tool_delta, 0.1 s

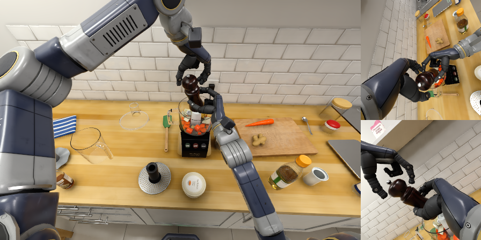R 53 323 425, -78 7 62, 56 -34 75, 36, tips 15 20 124, 24 71 126, 6 71 125, -10 43 56, -22 42 51. L 33 249 412, -21 97 9, -89 -15 -43, 64, tips 15 -7 124, 24 -86 126, 6 -86 125, -10 -41 66, -22 -39 59. Base. Head 2 46. Camera 655, 0 72 69, 100 0 0

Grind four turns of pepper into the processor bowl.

R500500500500500500485t503522495i499489498m500490497r500500500l501499501 L500501500496527449501t500500500i500500500m500500500r500500500l500500500 B500500500 E500500
